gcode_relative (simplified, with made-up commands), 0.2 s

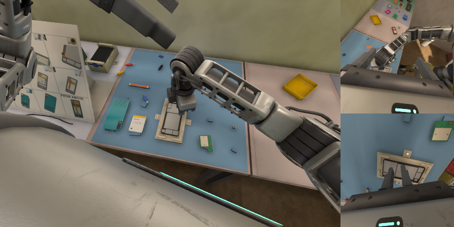R 373 96 54, 4 3 -100, -81 -58 -5, 20. L 319 117 380, 18 -78 -60, -94 -31 13, 110. Base. Head 22 60. Camera 102 25 502, 46 19 -87, 38 -93 0

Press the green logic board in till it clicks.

T1 G91 G1 X-12.3 Y-19.3 Z3.9 A0.1 B-1.3 C14.5 S20.0
